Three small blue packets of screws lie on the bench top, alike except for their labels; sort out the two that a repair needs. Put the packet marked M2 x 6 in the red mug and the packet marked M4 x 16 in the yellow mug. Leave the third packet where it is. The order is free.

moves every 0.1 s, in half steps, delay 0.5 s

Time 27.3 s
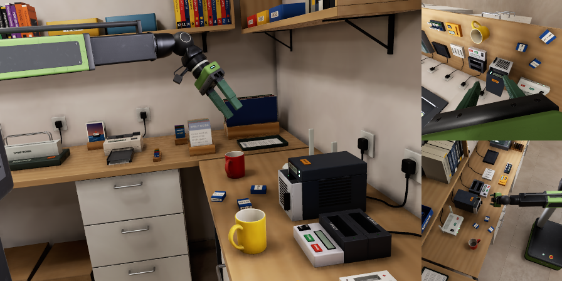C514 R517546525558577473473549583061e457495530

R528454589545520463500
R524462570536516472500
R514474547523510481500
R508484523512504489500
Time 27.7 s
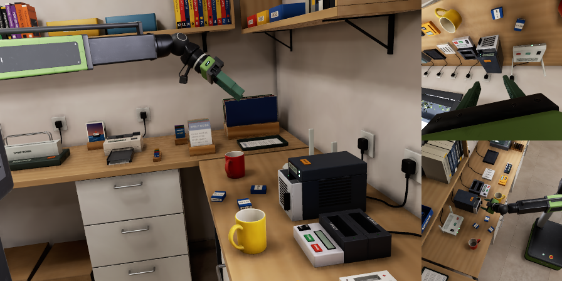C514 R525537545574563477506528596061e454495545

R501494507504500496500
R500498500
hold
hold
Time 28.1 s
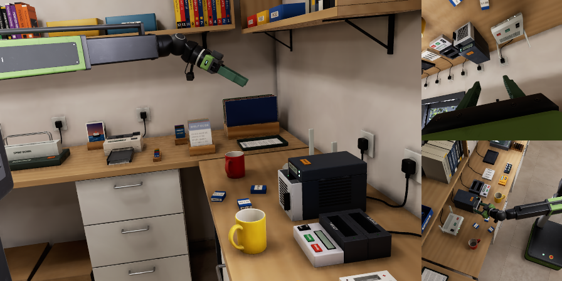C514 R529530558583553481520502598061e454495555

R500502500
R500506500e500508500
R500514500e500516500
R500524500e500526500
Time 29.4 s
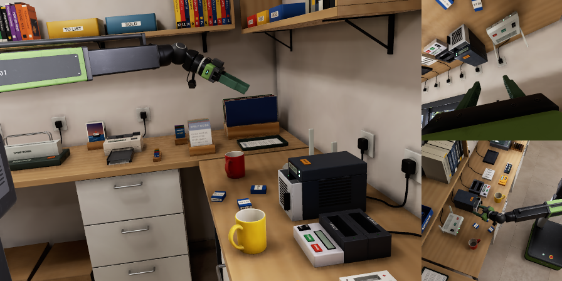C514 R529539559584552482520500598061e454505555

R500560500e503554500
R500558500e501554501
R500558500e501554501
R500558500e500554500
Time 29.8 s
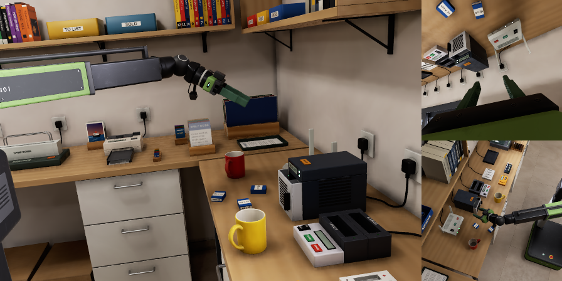C514 R529552559583553483520500598061e454515555

R501560501e501554501
R501560501e501554501
R500560500e500554500
R500556500e499554499
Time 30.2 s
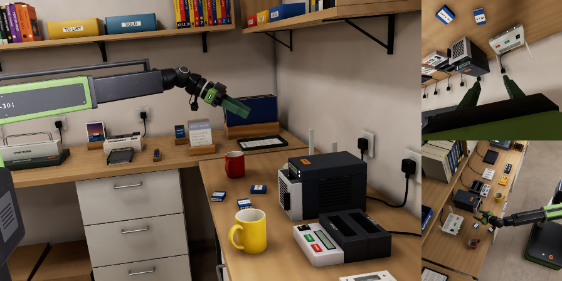C514 R529562559583553483520500598061e454525555

R500556500e500554500
R499558501e500554500
R499560501e500554500
R500560500e500554500
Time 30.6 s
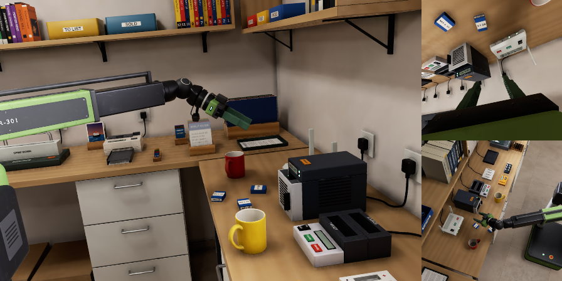C514 R529570559583553483520500598061e454535555

R500560500e501554499
R500558500e500554500
R500558500e500554500
R500560500e500554500
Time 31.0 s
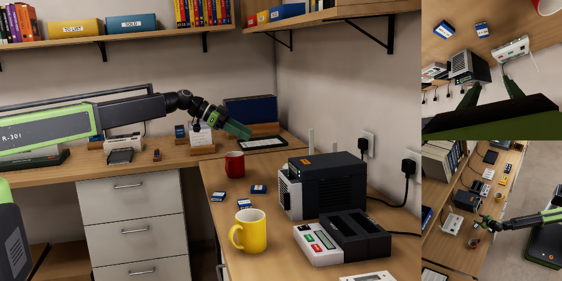C514 R529580559583553483520500598061e454545555

R500558500e500554500
R500558500e500554500
R500558500e500554500
R500560500e500554500
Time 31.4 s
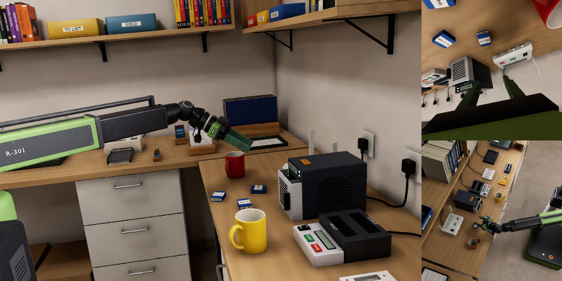C514 R529590559583553483520500598061e454555555

R500560500e500554500
R500558500e500554500
R499558501e500554500
R499556501e500554500
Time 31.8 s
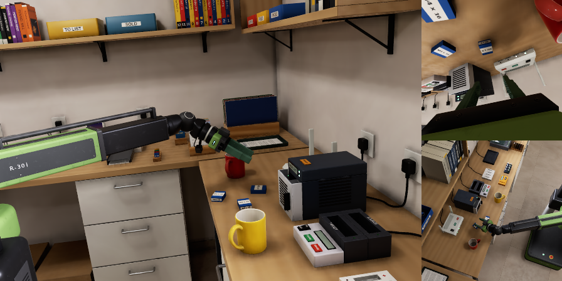C514 R529600559583553483520500598061e454565555

R500552500e499554501
R500546500e497554500
R500536500e497542500
R500526500e499530501
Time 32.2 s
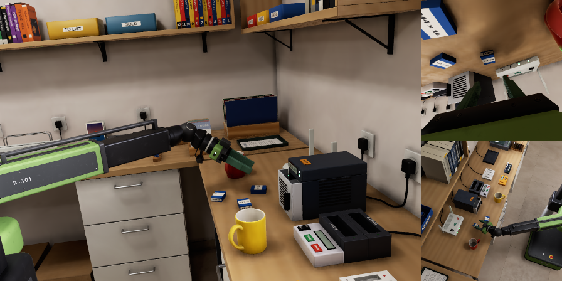C514 R529610559583553483520500598061e454575555

R500516500e500516500
hold
hold
hold
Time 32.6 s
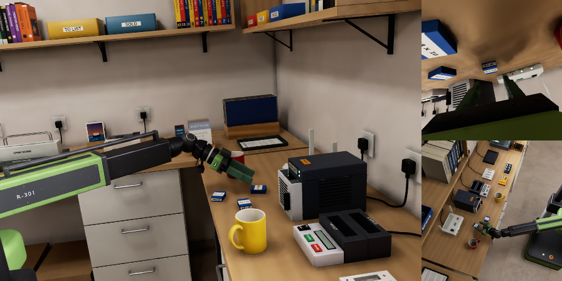C514 R529619559584551482520500598061e454584555

R501508501501500504500
R503516503501500507500
R506524503502502511500
R506530503504502516494
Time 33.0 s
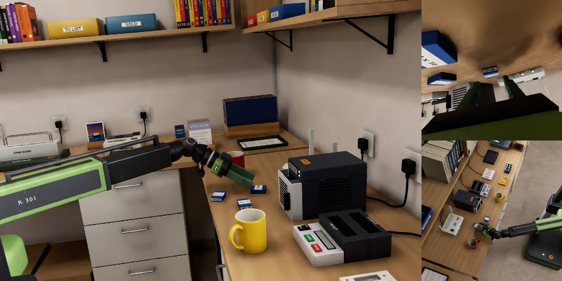C514 R529621559584552482520500598061e454586555

R504530502504500516500
R503526500504500513494
R501516501
hold
hold
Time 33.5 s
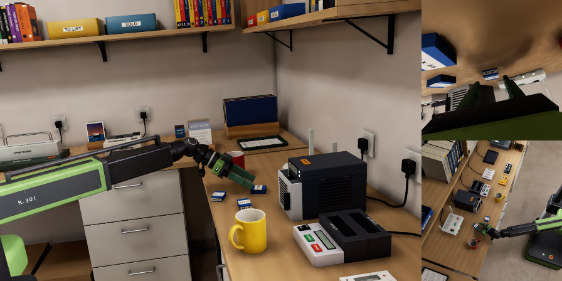C514 R530624559580557483521500598056e457586556

R500500500500500500494
hold
R500500500500500500494
hold
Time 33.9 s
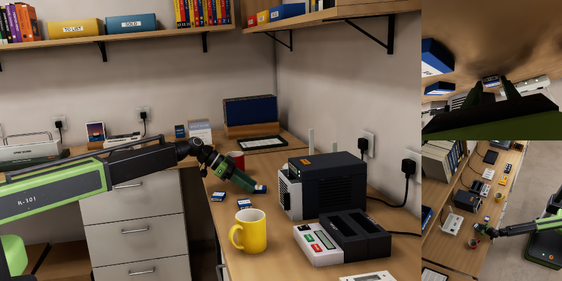C514 R530628560577562484521500598050e459586555

R500500500500500500496
hold
hold
hold
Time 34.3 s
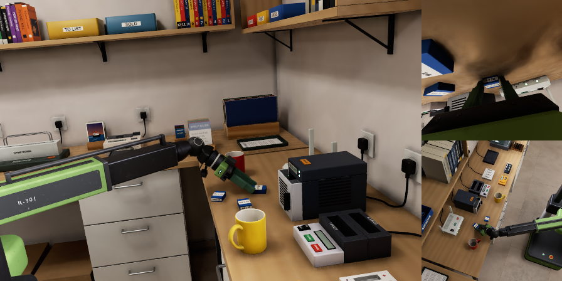C514 R530628560577562484521500598040e459586555

R500498500
R500490500e499492501
R499480501e499480501
R499466501e499468501
R500456500e500458500
R500446500e499450501
R500436500e496448501
R500432500e493446501
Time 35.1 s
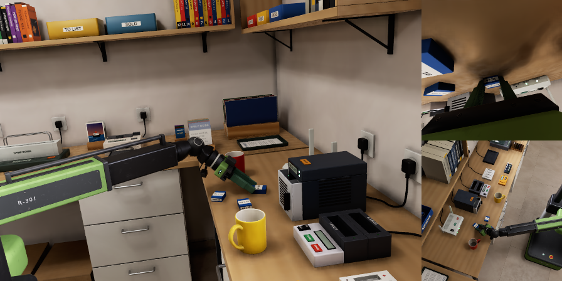C514 R530627559577562484521500598039e459585555

R500434500e496446501
R500440500500500503500e499446501
R500438500e499446501
R500440500e499446501
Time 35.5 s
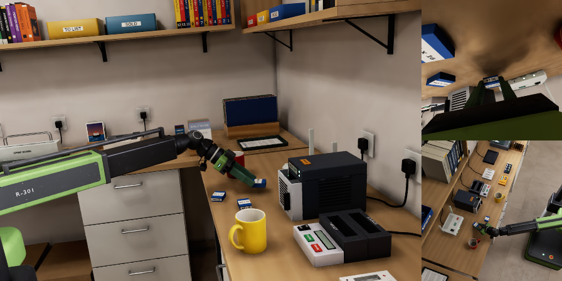C514 R530618560577561484521500598039e459576555

R500440500e499446501
R500442500e500446500
R500442500e500446500
R500442500e500446500
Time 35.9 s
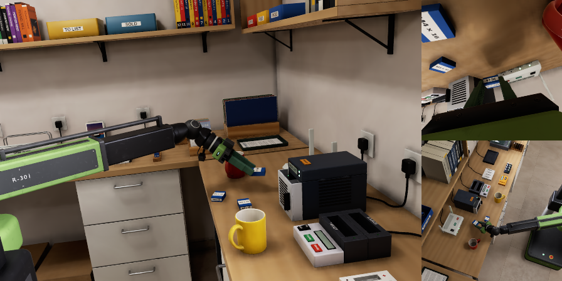C514 R530608560578561483521500598039e458566556

R500440500e497446500
R500440500e500446500
R500440500e500446500
R500440500e499446501
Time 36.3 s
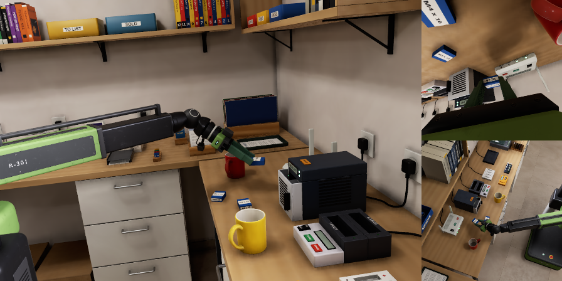C514 R530598560578560483521500598039e458556556

R500440500e499446501
R500442500e500446500
R500442500e500446500
R500446500e503446500
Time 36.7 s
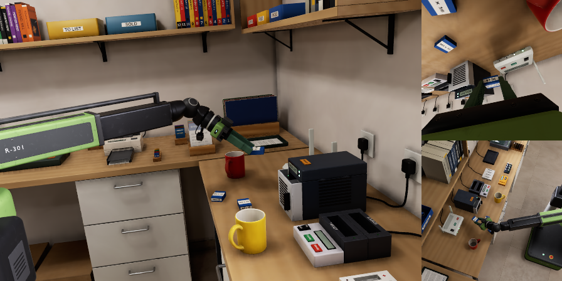C514 R530587560578561483521500598039e458546555

R500454500e504448499
R500466500e503462500
R501480501e503478500
hold
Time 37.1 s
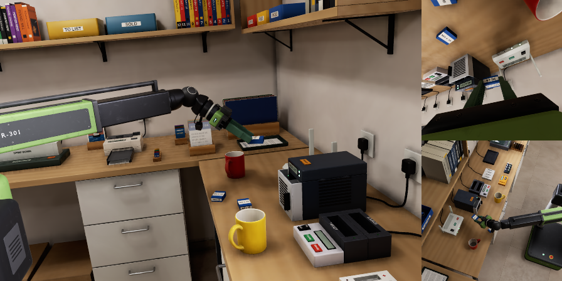C514 R530578559578561483521500598039e459536555

hold
R499500501
hold
hold
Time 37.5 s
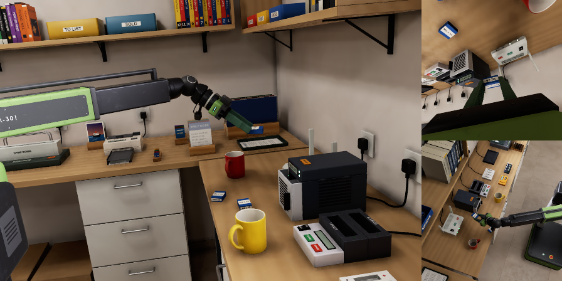C514 R530571559577562483521500598039e459529555

hold
R500498500
R500492500e500492500
R500488500e500488500
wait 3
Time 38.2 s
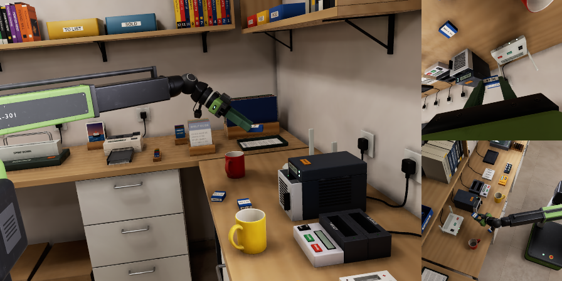C514 R530570560577562483521500598039e459529556

hold
R497506506506504503500
R497512511513508505500
R495520521520512506500
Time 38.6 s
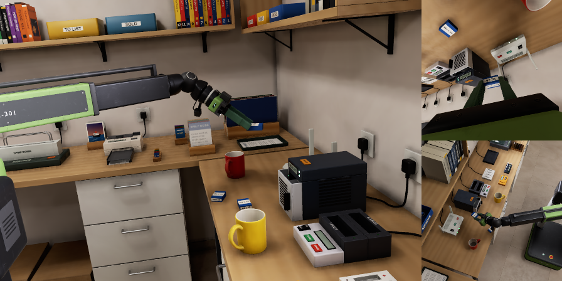C514 R530569560577562483521500598039e459527556

R492526527525516509500
R490530531531520512500
R490532534532524514500
R489532535533526515500
R487532536533526515500
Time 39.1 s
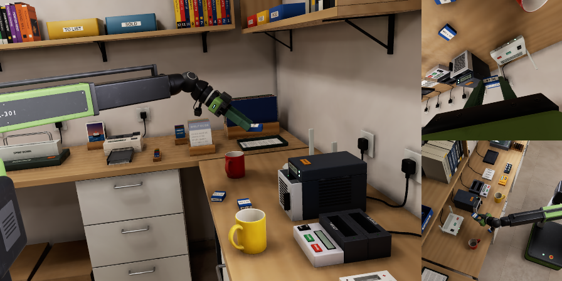C514 R530571561575565484525494597039e460527557

R487532536532526517500
R489530535532528517500
R489530535530528518500
R490528536530528518500
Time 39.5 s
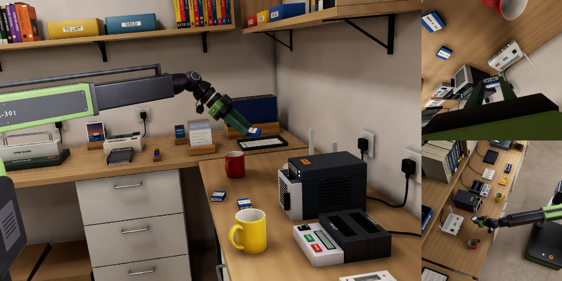C514 R528576567568573488540479589039e463527560

R487526536529528517500
R487524536528530518500
R487522536528530518500
R489522538526530519500
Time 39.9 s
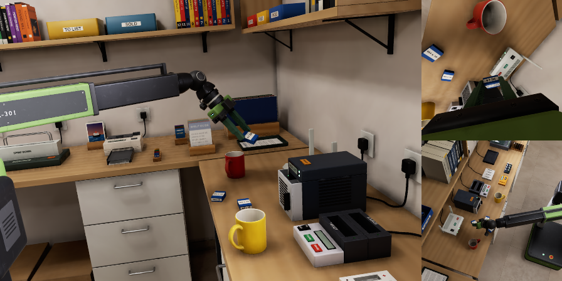C514 R526582574558581492557467575039e467527564

R489520538526530519500
R489518538525530521500
R487516536525530521500
R486514538525532521500
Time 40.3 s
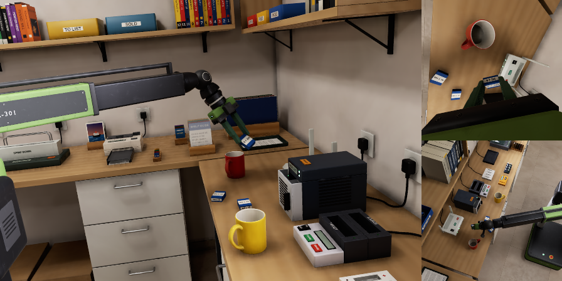C514 R524586580548588497573462557039e472527567

R486514538523532522500
R487512539522532523500
R489510538522532523500
R487508539520532525500
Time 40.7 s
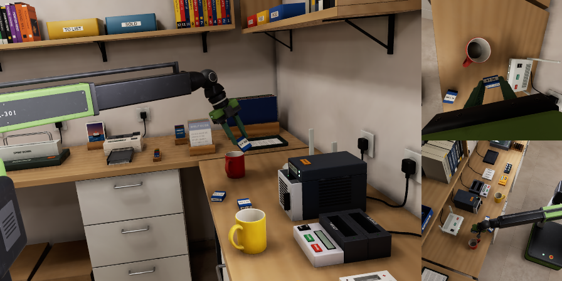C514 R522589587537593504587464535039e477527569

R486504538520532525500
R486502538517530525500
R487500536516530523500
R490500534515528522500
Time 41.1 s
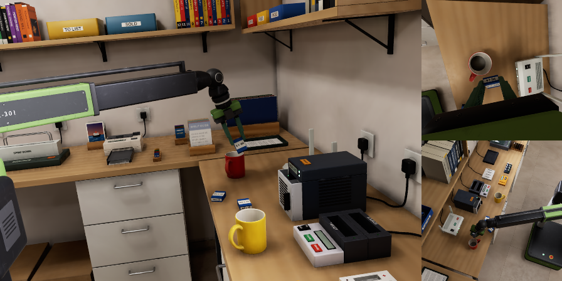C514 R520592594525596511596474512039e483527572

R490500528513522520500
R492498521511516515500
R494498511505510509500
hold
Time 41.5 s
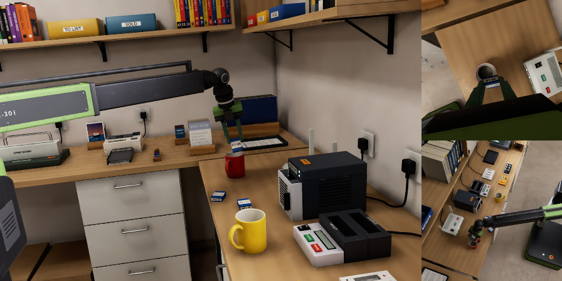C514 R517592601513597518599488490039e488527574

hold
hold
hold
hold
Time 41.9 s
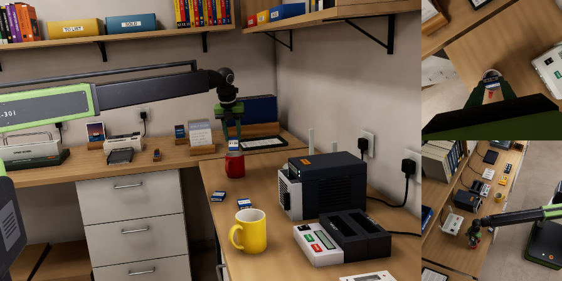C514 R516592605506597524598499478039e492527574

R500510500e500510500
R500526500e501526499
R500546500e501542501
R500556500e503550503
R500560500e501554501
R500552500e500554497
R500536500e500538497
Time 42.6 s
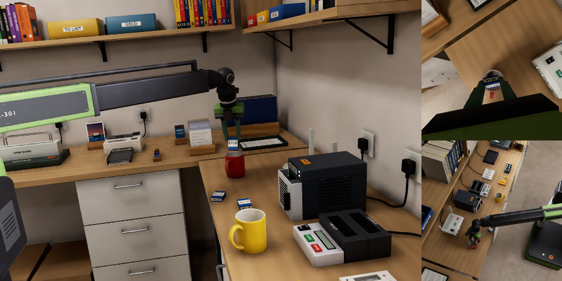C514 R516593605506597523597500478039e492529574

hold
hold
hold
hold
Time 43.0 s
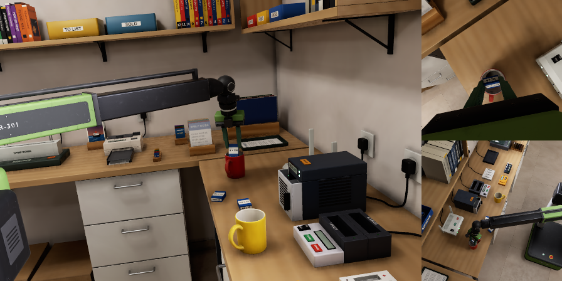C514 R516602605506597523597500478039e492539575

R501502501
R499504501
R499506501
R500506500
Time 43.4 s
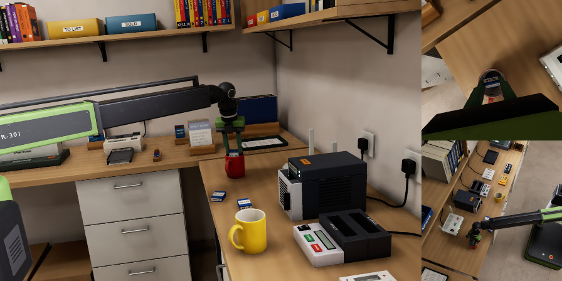C514 R516606605506597523597500478039e492541574

hold
hold
hold
R500500500500500500510
hold
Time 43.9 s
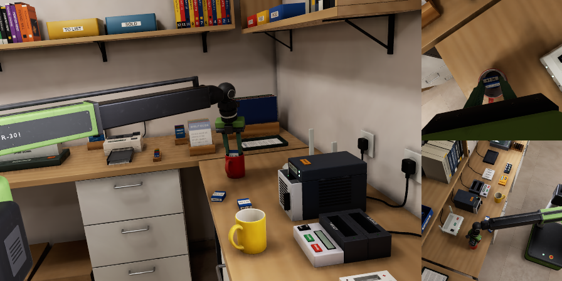C514 R516607605506597523597499478039e492542575

hold
R499500501500500500494
hold
hold
hold
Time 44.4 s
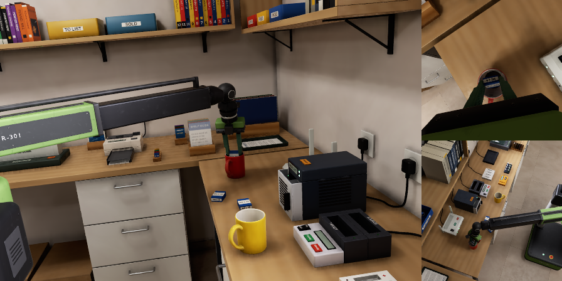C514 R516607605506597523597499478047e492542574

hold
hold
hold
R500492500e500492497
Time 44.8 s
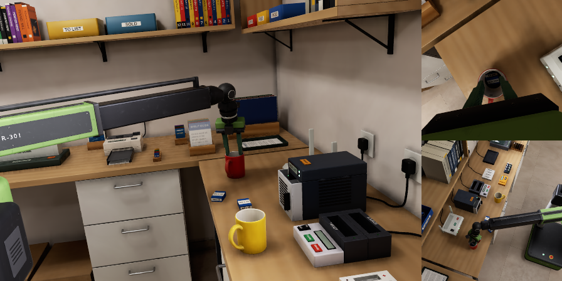C514 R516607605506597523597500478041e492542575

R500484500e500484497
R500480500e501480499
R500486500
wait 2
R500498497503500500519
R494494484507500502500
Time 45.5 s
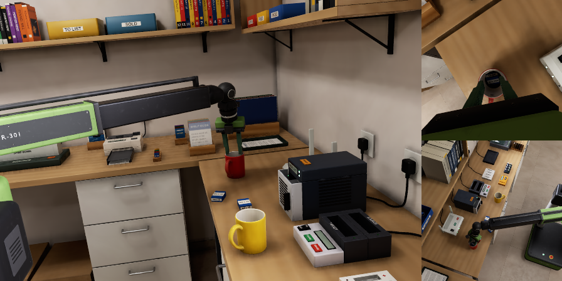C514 R516605605506597523597500478041e492540575

R487490466515498502500
R477482443524496502500
R470472424534496501500
R466462411540498501500
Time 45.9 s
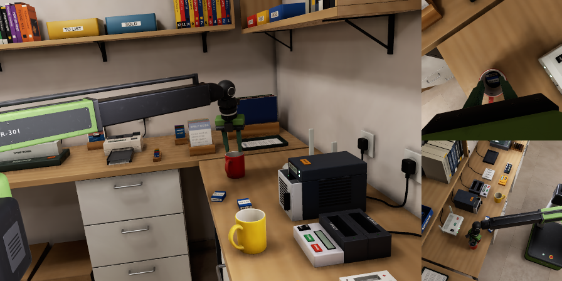C514 R516604605506597524597500478041e492539574

R464452405543500499500
R464446402544502497500
R465440401543502493500
R467436403543504490500
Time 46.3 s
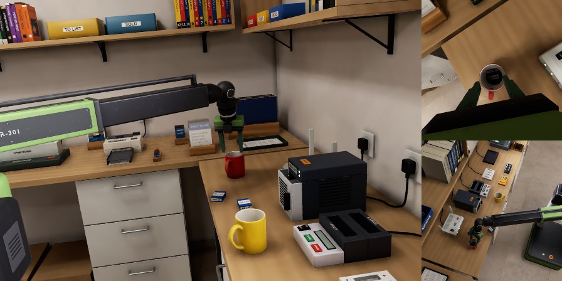C514 R513602598505594534598503479060e488539558

R468432404541506489500
R470430405540510487500
R471428407539510486500
R472428411537512484500
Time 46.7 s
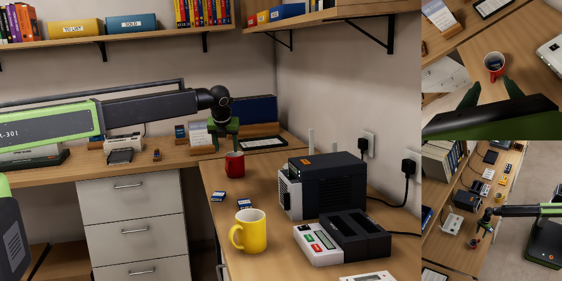C514 R506594581506582557598507480060e479539527

R476432418533512486500
R480442434526512487500
R486456450520508489500
R493472471513506493500
